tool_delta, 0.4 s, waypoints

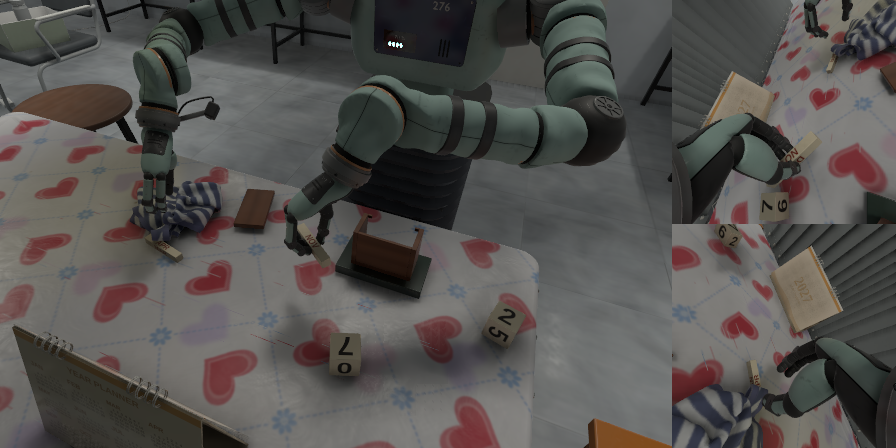R -278 432 548, -14 99 2, 1 2 -100, 34, tips 13 18 104, 18 62 105, 3 66 105. L -21 406 424, 8 100 3, 88 -9 47, 10, tips 13 -29 104, 18 -51 106, 3 -52 105. Base. Camera 530, 2 66 75, 100 -3 0

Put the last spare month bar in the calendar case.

R513540530509491558506t499495501i500503501m500499501 L510546491491492564490t501489496i499507498m500503499 B500500500
